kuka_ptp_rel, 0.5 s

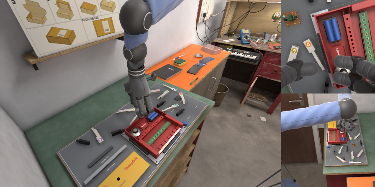R joints 101 28 -114 99 -71 7 25, 778 -120 99, 0 0 -100, -71 71 0, 24, tips 0 -28 159, 15 19 160, -15 19 160. Torso joints 704. Camera 629 293 524, 25 -75 -60, -96 -29 -4

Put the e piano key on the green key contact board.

PTP_REL {A1 -0.43, A2 -0.38, A3 0.00, A4 -4.20, A5 -0.62, A6 0.98, A7 1.13}
GRIP(15.9)
SET_thumb({thumb_x 0.0, thumb_y 6.2, thumb_z 0.0})
SET_index({index_x 0.0, index_y 0.0, index_z -1.2})
SET_middle({middle_x 0.0, middle_y -1.6, middle_z -0.1})
